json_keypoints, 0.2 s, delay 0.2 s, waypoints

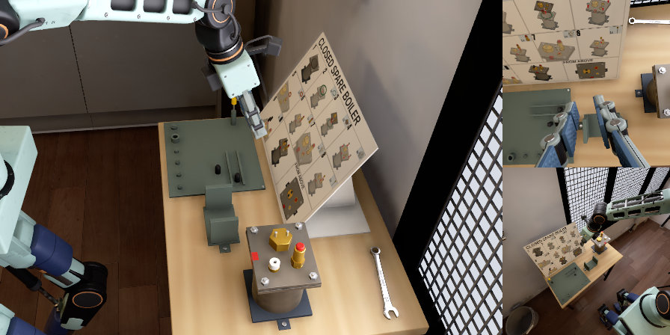R 556 88 1055, 32 9 -94, 28 -96 0, 24. Base. Camera 458 -718 1735, 8 71 -70, 100 -7 5
{"arm": {"points": [516.8, 77.0, 1168.0, 549.5, 108.9, 1054.9, 561.8, 66.8, 1055.0]}, "base": [0.0, 0.0, 0.000]}

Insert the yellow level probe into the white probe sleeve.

{"arm": {"points": [507.5, 215.5, 1147.4, 534.8, 253.1, 1034.6, 553.8, 213.5, 1034.6]}, "base": [0.1, -0.2, 0.000]}
